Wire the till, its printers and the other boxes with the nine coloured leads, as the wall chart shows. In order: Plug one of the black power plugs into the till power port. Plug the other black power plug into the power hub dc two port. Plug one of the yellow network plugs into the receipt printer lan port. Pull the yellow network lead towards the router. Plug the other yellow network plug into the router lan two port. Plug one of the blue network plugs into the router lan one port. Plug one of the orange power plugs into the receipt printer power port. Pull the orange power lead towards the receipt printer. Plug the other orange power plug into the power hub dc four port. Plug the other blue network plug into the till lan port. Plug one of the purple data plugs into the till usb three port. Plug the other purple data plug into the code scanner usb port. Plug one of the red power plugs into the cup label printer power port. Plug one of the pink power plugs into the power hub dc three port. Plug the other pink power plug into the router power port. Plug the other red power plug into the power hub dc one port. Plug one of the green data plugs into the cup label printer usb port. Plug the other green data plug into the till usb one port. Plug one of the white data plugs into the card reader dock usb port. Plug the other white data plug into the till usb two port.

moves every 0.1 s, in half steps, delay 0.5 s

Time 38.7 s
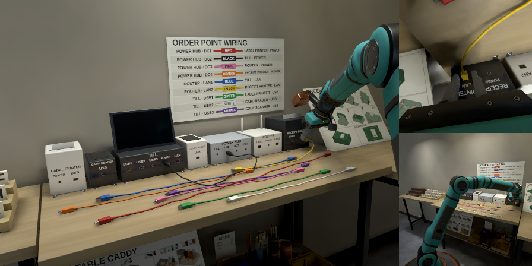C511 R607569560474582551411500454028

R439492440500448500500
R436498443500448500500
R436498445500448500500
R436498445498448500500
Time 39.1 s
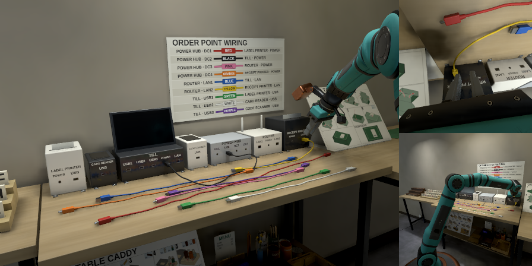C511 R604562548465582545421500439020

R436498445498448500500
R436498445498448500500
R436498445499448502500
R436498445499448502500
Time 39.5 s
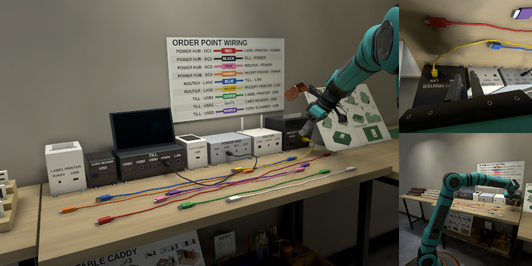C511 R595561539454582534441501419020

R436498445498448500500
R436498445500448500500
R438498445500448500500
R438498445500448500500
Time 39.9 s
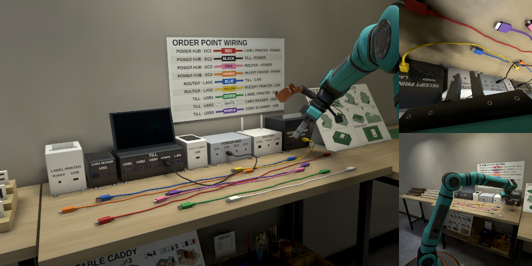C511 R585561530447582520466501406020

R438500445498448500500
R438502445498448500500
R438508446498450500500
R441516448498452500500
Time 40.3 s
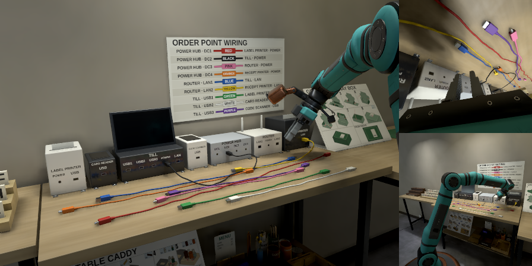C511 R576561522443582504493501400020

R448520454500458500500
R459522464500468500500
R474516475500480500500
hold
